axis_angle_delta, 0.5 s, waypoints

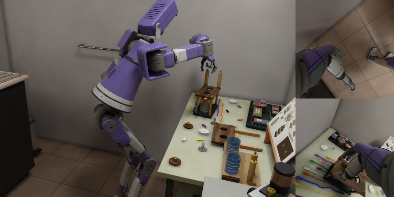R 572 31 1021, 0 1 -100, 71 -70 0, 55, tips 15 12 124, 24 81 125, 6 81 125, -10 40 66. L 17 366 485, -53 -61 -59, -30 -52 80, 96, tips 15 12 123, 21 -106 124, 4 -106 125, -13 -107 122. Base. Camera -553 -1482 1512, 38 85 -37, 92 -39 5

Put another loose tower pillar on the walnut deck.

right position: -2.2 -6.3 2.5; rotation: -0.30 0.04 0.95 1.2; gripper: 5.5; thumb: 0.0 0.0 0.0; index: 0.0 0.0 0.0; middle: 0.0 0.0 0.0; ring: 0.0 0.0 0.0
base: 0.0 0.0 0.0
